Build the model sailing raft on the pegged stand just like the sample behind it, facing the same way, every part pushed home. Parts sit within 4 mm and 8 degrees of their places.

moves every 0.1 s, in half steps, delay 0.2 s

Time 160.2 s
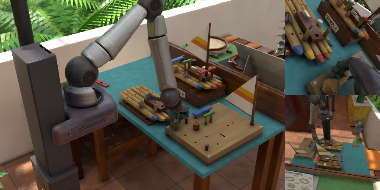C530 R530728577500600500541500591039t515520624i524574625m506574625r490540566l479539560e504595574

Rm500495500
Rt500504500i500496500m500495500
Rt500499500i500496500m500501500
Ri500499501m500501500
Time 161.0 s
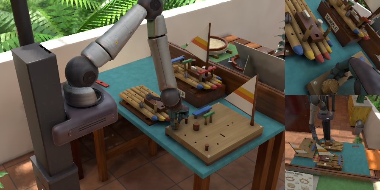C530 R530728577500600500541500591032t515523624i523569626m506569626r490540566l479539559e504595574

R498484499r500500497l501500498
R498470499t500508498m500495498r500500497l501501498
R501458498l501501498
R496446501i500497499r500500497l500500498
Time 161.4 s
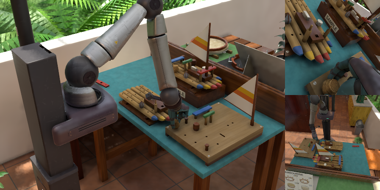C530 R530727577500600500541500591030t515524625i524569625m506569626r490540562l479539556e503593573

R483436505t500509498l500500498
R457438519r500501497l500500498
R423452539l500501498e430446514
R392470560i499497500l500501498e420458534
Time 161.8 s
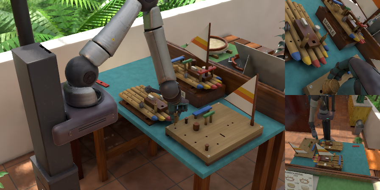C530 R529719578500600500541500591030t515524624i524569625m507569625r491540559l479540554e499586572

R376486577r499501498e413472550
R372494593t501510498m499494498l500501499e406480558
R376498605i500496499r499501499e399486560
R387498617t501511498r500502499e394488556
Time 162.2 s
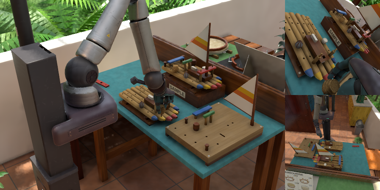C530 R510714590500600500541500591030t515524624i523569625m506569625r490542556l478541551e483578578

R396498627e394492550
R408500637i499496499e396498544
R418498643e402502538
R429500643e413510535
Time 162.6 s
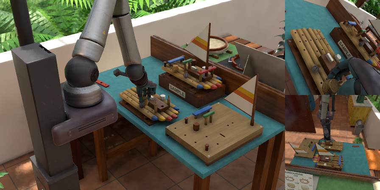C530 R494714608500600500541500591030t515524624i524569625m506569625r490543556l478542551e470577585

R441504638e428518536
R455516616e446532540
R468534584
R481544548
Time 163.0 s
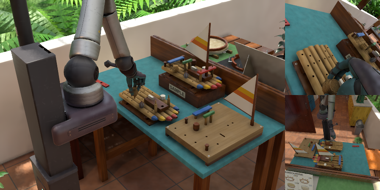C530 R483714631500600500541500591030t515524624i524569625m506569625r490543556l478542551e456578591

R490542522
R495530507
hold
R501506498
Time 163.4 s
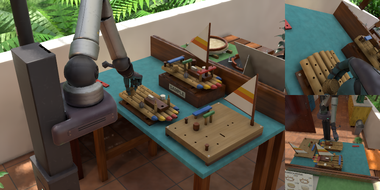C530 R480721640500600500541500591030t515524624i524569625m506569625r490543556l478542551e451585597

hold
Rt499511497
hold
hold
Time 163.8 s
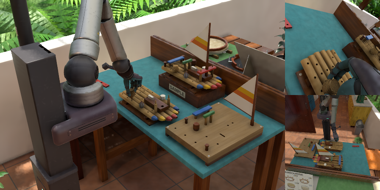C530 R480722640500600500541500591030t515524624i524569625m506569625r490543556l478542551e451587599

R499500496497500501500
R501502496496500501500
R501502498496500501500
R501502498
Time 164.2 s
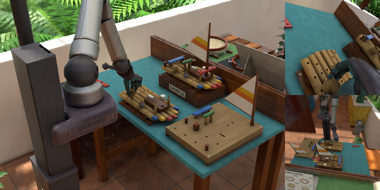C530 R480723640500600499541501591029t514524624i524569625m506569625r490543556l478542551e451587599

R499504497
R499508497
R499510497
R499510497
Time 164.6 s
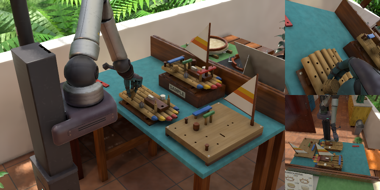C530 R480723640500600498541502591029t514524624i524569625m506569625r490543556l478542551e451587599

R499508496t501510498m501493498
hold
hold
hold
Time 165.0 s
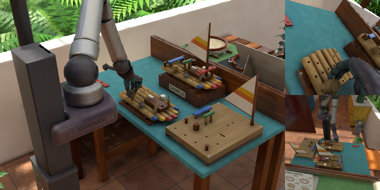C530 R480724640500600498541502591029t514524624i524568625m506569625r490543556l478542551e451588600

R499498496
R499492496
hold
R499494496
hold
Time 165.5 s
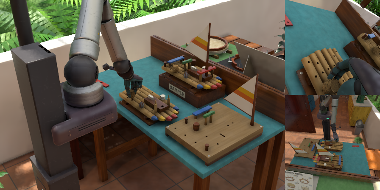C530 R480724640500600498541502591030t514524624i524568625m507569625r490543556l478542551e451588600

hold
hold
R499496496502500501500
R499496496504500499500
R499500496
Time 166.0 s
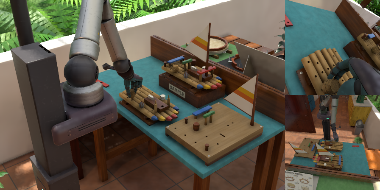C530 R480724640500600498541502591030t514524624i524568625m507569625r490543556l478542551e451587599

R499506496
R501510498
R501510498t502511498
hold
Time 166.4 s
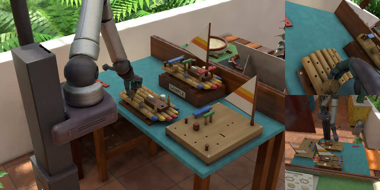C530 R480724639500600499541501591030t514524624i524568625m507569625r490543556l478542551e451588600

hold
R499506496
hold
hold
